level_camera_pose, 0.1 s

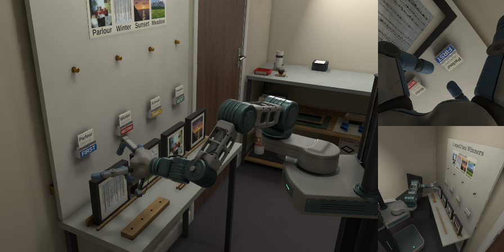R -246 578 1079, -88 11 47, -10 -99 5, 40, tips 0 -30 128, 124 0 138, 0 29 128, -124 0 138. Camera 809, 0 38 92, 100 -1 0
R438644520412511547490401505040t500500500i500500500m500500500r500500500

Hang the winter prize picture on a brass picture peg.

R439655519412503547497400502040i499500501m500499500
